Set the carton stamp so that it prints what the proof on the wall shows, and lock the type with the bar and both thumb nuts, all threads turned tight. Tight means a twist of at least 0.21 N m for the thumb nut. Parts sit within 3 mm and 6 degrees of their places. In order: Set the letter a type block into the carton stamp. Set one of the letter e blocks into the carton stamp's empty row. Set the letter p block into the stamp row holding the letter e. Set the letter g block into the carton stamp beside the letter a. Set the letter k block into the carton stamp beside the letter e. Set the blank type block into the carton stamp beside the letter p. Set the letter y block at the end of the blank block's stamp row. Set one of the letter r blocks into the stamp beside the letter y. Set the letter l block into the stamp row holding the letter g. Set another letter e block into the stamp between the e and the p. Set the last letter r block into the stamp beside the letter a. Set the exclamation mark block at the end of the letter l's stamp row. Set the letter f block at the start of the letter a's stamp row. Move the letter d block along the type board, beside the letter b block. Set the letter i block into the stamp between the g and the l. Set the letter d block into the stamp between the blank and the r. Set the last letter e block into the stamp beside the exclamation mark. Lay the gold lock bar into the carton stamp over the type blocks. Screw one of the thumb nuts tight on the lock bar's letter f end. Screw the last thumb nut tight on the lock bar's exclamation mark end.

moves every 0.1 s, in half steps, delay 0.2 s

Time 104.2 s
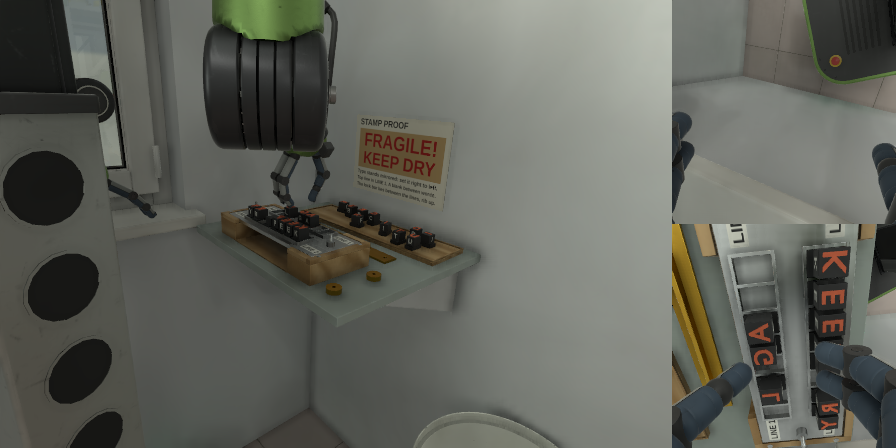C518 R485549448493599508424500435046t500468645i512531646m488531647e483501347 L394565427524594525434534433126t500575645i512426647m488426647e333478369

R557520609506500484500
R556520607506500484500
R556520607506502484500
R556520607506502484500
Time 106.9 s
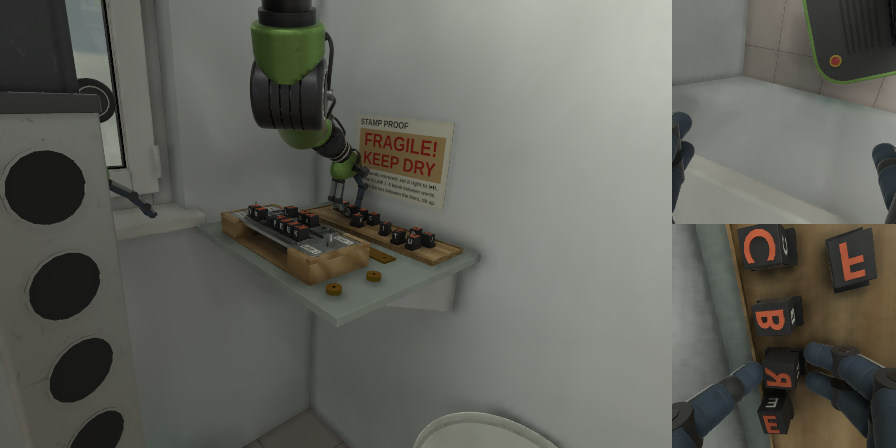C518 R512568500518597516426524437026t500478645i512522646m488521647e483499396 L394565428524594525434534433126t500575645i512426647m488426647e333478369

Rt500505500i500496500m500495500
R500496500t500501500i500499500m500499500
R500492500t500504498i500497499m500496498
R499474498
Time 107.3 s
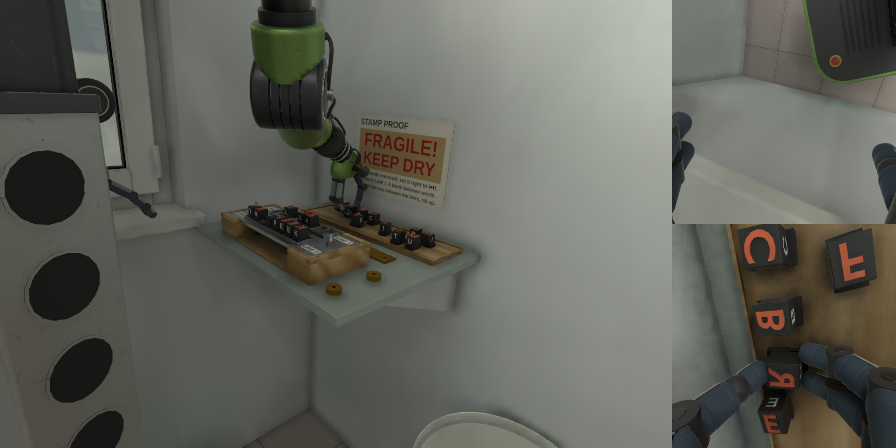C518 R512568500518597516426524437022t500481646i512520647m488519647e483499396 L394565427524594525434534433126t500575645i512426647m488426647e333478369

R498456497499502498500t500505498i500496498m500495498
R490444492500518500500i500496499
R479446490500538500500
R467464486498564501500
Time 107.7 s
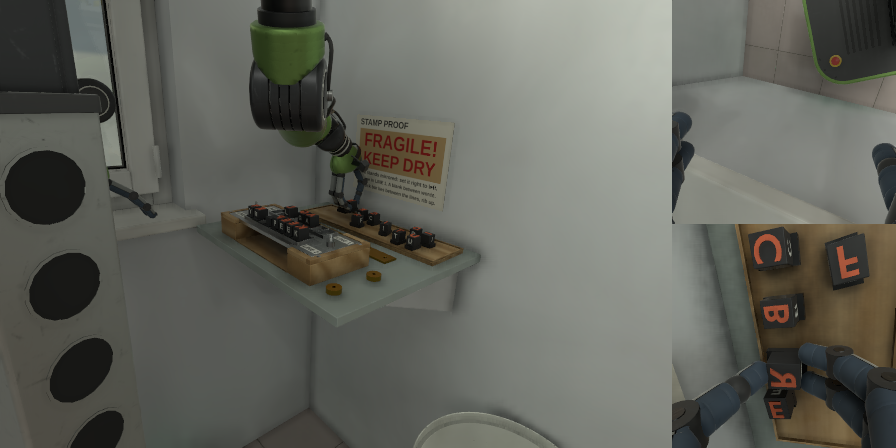C518 R511562499518597515424524439020t500482645i512519646m488518646e482499395 L394565428524594525434534433126t500575645i512426647m488426647e333478369

R455486484498580501500
R450500483498590501500
R452506482498590501500
R460504484498576501500
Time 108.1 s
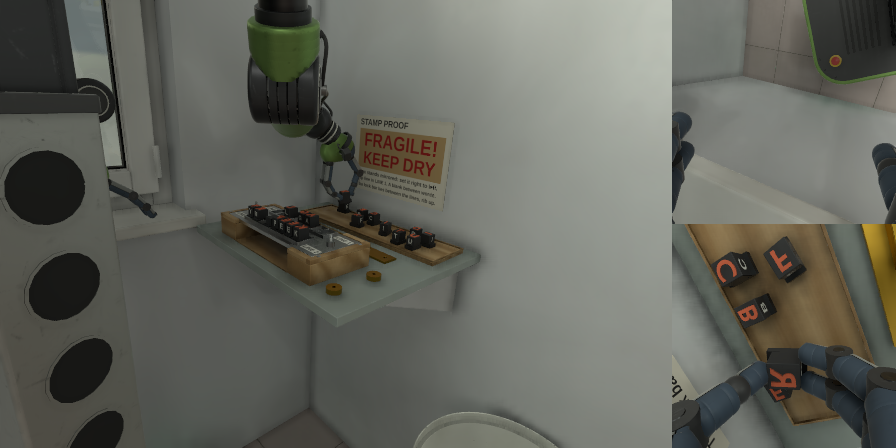C518 R504558497522597506406523476020t500482645i512519647m488518646e479496404 L394565427524594525434534433126t500575645i512426647m488426647e333478369

R471502486498558501500
R483500490500534500500
hold
hold
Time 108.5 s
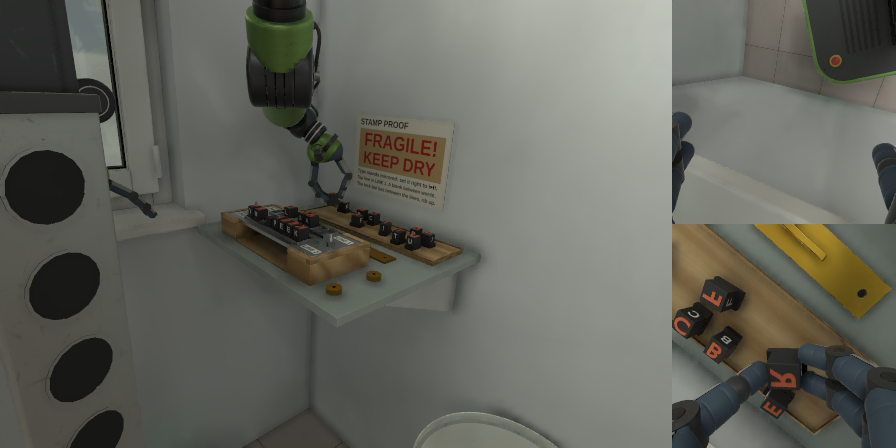C518 R498559494522597497403522513020t500482645i512519647m488518646e477492414 L394565428524594525434534433126t500575645i512426647m488426647e333478369

R501498497498500501500
hold
hold
R502520499501498504500
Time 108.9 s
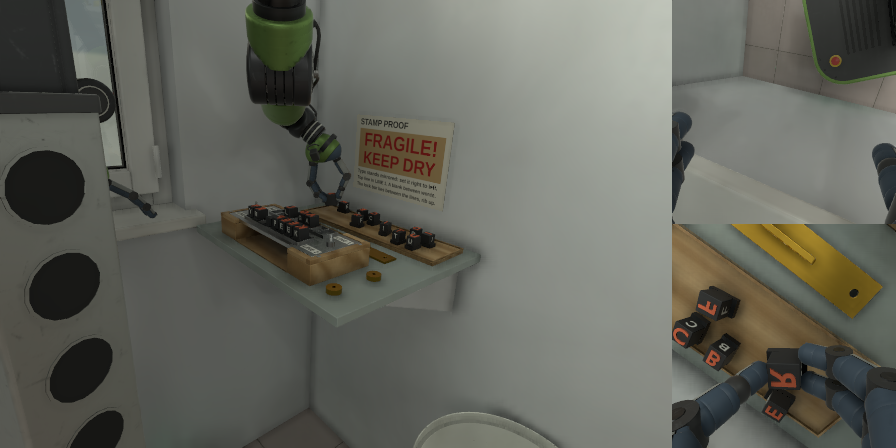C518 R498559494522597497404522515020t500482645i512519647m488518646e476491414 L394565428524594525434534433126t500575645i512426647m488426647e333478369

R503540498501496509500
R502550496501496512500
R502544496501496512500
R501528497
